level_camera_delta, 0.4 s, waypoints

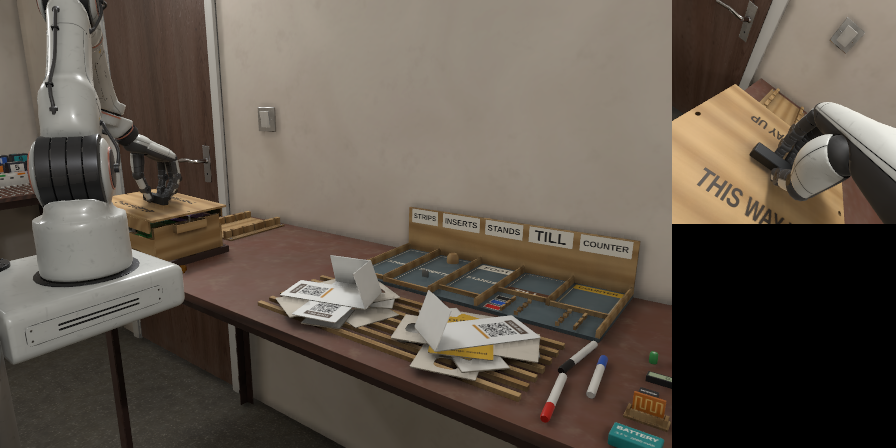R -543 292 1525, -1 100 5, 61 -4 80, 14, tips 22 48 176, 30 83 178, 5 83 178, -18 82 173, -39 80 155. Base. Camera 470, 0 25 97, 100 2 0

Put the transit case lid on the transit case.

R500508500500500499487t499531488i499482493m500493497r501496498l500500500
